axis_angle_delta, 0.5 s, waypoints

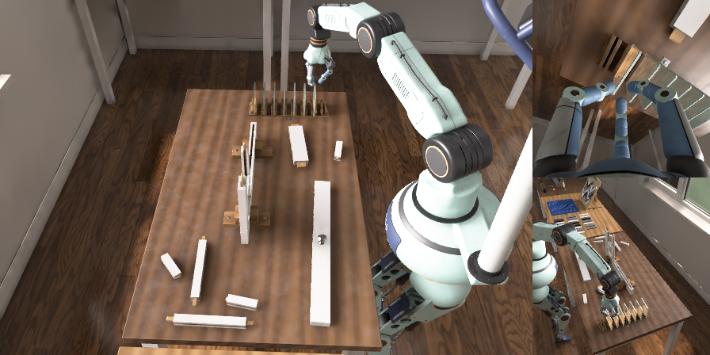R 280 -615 132, 0 1 -100, 100 0 0, 22, tips 0 -19 146, 16 9 147, -16 9 146. Base. Camera 414 805 1097, 2 -69 -72, -100 -3 0

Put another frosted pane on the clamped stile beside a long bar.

position: 0.1 0.2 -3.8; rotation: -0.16 -0.13 -0.98 0.5; gripper: 2.2; thumb: 0.0 0.1 0.0; index: 0.0 0.0 0.0; middle: 0.0 0.0 0.0
base: 0.0 0.0 0.0
